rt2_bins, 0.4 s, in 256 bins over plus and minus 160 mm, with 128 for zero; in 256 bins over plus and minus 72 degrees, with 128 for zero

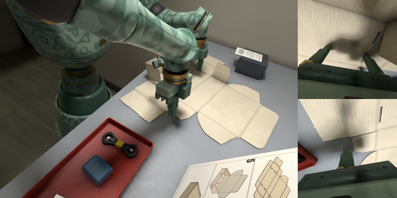R 509 -198 856, 16 -6 -99, 39 92 0, 0. L 530 83 836, 16 -6 -98, 38 92 0, 101. Base. Camera 531 -589 1263, -18 70 -69, 93 35 10

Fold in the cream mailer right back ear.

0 130 131 112 128 128 128 255 128 128 128 128 128 128 19 128 128 128
